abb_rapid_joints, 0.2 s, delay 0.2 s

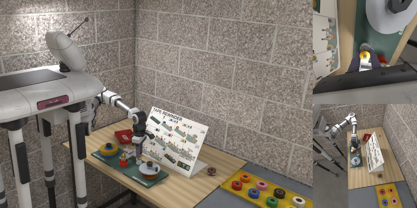R joints -44 97 92 140 87 83 -31, 519 -141 82, 0 -1 -100, -91 -41 0, 28. Torso joints 641. Base. Camera -571 -1256 996, 69 63 -36, 68 -73 3
MoveAbsJ [-43.5,97.2,91.8,140.2,87.0,82.9,-30.6], vmax, fine, tool0;
g_MoveTo 28.2;
Set_torso [641.0];
Set_base [0.0,0.0,0.0];

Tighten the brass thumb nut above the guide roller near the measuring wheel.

MoveAbsJ [-43.7,96.1,91.4,140.2,87.1,84.4,23.8], vmax, fine, tool0;
g_MoveTo 0.2;
